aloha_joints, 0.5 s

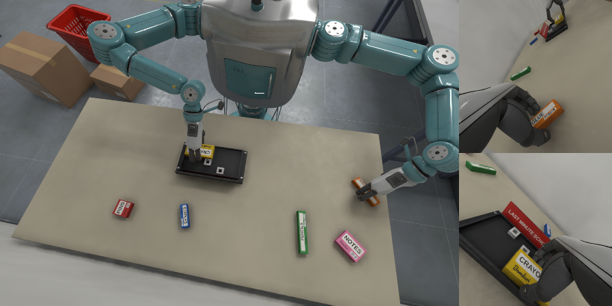R joints 118 33 -113 125 55 -71 94, 485 -94 40, -1 -1 -100, 99 13 -1, 46, tips 15 15 124, 21 76 125, 4 76 125. L joints 93 90 -90 87 122 -59 -58, 458 499 23, 0 -1 -100, -71 70 0, 41, tips 15 -19 124, 21 -75 126, 4 -75 125. Torso joints 224. Base. Camera 768 136 745, -39 -16 -91, -30 95 -4
[1.624, 1.571, -1.565, 1.522, 2.127, -1.027, -1.018, 0.43, 0.015, -0.019, 0.124, 0.021, -0.075, 0.126, 0.004, -0.075, 0.125, 2.053, 0.577, -1.966, 2.187, 0.958, -1.233, 1.647, 0.48, 0.015, 0.015, 0.124, 0.021, 0.076, 0.125, 0.004, 0.076, 0.125, 0.224, 0.000, 0.000, 0.000]

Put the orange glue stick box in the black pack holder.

[1.621, 1.571, -1.567, 1.522, 2.129, -1.024, -1.021, 0.24, 0.015, -0.030, 0.124, 0.021, -0.063, 0.126, 0.004, -0.064, 0.125, 2.042, 0.583, -1.974, 2.202, 0.920, -1.238, 1.667, 0.34, 0.016, 0.015, 0.124, 0.021, 0.075, 0.125, 0.004, 0.075, 0.125, 0.224, 0.000, 0.000, 0.000]
